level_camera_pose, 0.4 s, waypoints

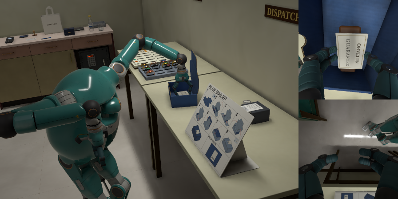R -261 727 1039, 1 100 1, -33 -1 94, 46, tips 0 -32 129, 12 31 131, -12 31 131. L 151 823 1872, -1 100 -1, 99 1 12, 65, tips 0 48 145, 12 -35 147, -12 -34 147. Base. Camera 879, -4 41 91, 100 9 0
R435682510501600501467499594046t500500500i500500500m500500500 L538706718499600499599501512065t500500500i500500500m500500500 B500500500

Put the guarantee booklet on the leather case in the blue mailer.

Rm500500499 L538708718499600499599501512069t500502500i500498500m500498500
